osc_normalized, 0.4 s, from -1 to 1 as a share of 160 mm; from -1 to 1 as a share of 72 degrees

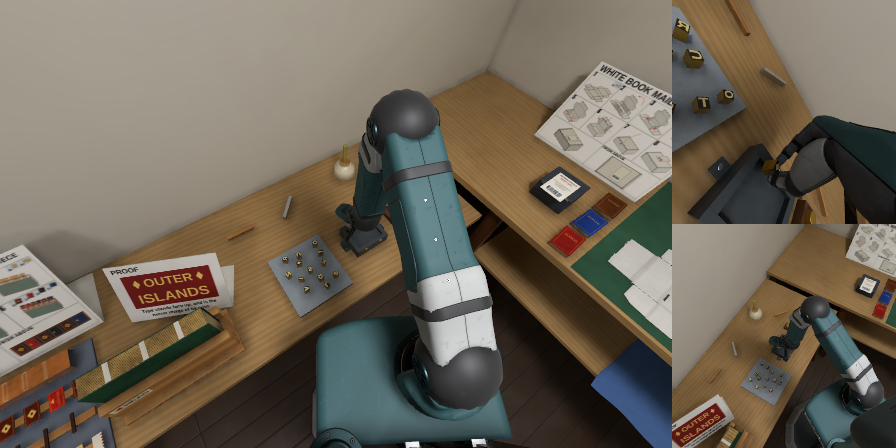R 531 102 79, 11 -26 -96, 82 56 -6, 5, tips 15 33 124, 16 61 125, 6 44 65. Base. Head -2 58. Camera 9 171 923, 53 -2 -85, -3 -100 0

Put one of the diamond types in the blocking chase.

[-0.009, 0.003, -0.064, 0.011, -0.035, -0.016, 1.00, 0.000, 0.000, 0.000, 0.000, 0.000, 0.000, 0.000, 0.000, 0.000, 0.000, 0.000, 0.000, 0.000, 0.000]
